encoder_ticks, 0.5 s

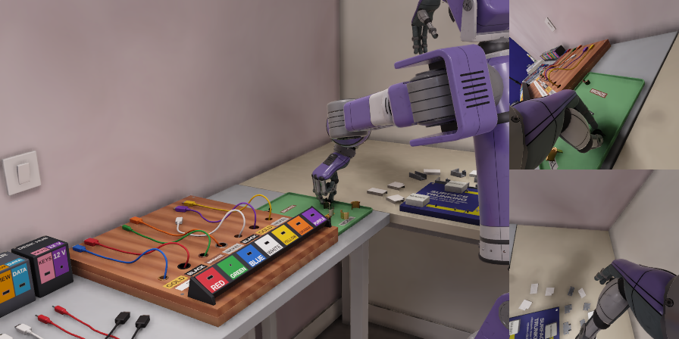R joints 135 27 -93 16 -92 106 -171, 562 -368 437, -44 18 -88, 83 -29 -47, 96, tips 15 -12 123, 21 106 124, 4 106 125, -13 107 122. L joints 91 -2 -98 49 59 -98 138, 554 44 26, -1 -5 -100, -13 -99 5, 5, tips 15 -32 124, 16 -61 126, 7 -43 74, -10 -40 66. Torso joints 489. Base. Camera -763 1141 645, 80 -52 -29, -55 -83 -5
3578,2350,987,2233,1000,3256,99,96,15,-12,123,21,106,124,4,106,125,-13,107,122,3085,2027,929,2601,2715,933,3613,5,15,-32,124,16,-61,126,7,-43,74,-10,-40,66,489,0,0,2048

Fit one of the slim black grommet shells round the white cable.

3578,2351,987,2233,1000,3256,99,96,15,-12,123,21,106,124,4,106,125,-13,107,122,3085,2028,929,2602,2715,933,3613,0,15,-39,124,17,-51,125,7,-43,74,-10,-40,66,489,0,0,2048
